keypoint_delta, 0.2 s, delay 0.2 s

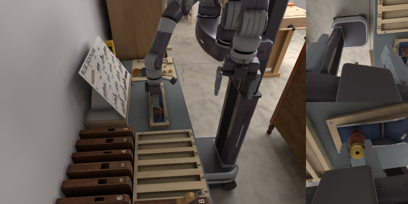R -15 609 768, 1 100 0, -4 0 100, 26. L 249 393 536, 0 100 1, -97 -1 24, 94. Base. Camera 716, -3 62 79, 100 5 0

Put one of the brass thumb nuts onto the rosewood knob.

R510501499500500506500500495 L500500500500500500500500500 B500500500
